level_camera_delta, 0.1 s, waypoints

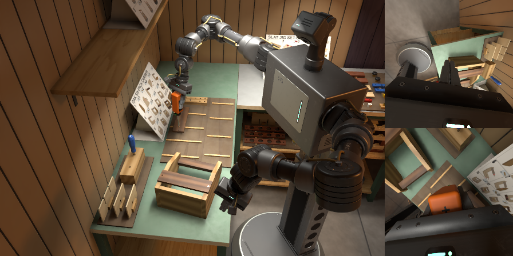R -106 975 1333, -21 95 -24, -76 0 65, 42. L 78 954 702, -28 95 15, -84 -32 45, 0. Base. Camera 1264, -2 65 76, 100 3 0

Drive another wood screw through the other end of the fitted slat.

R492531623500520500490 L501501499500500500505 B500500500
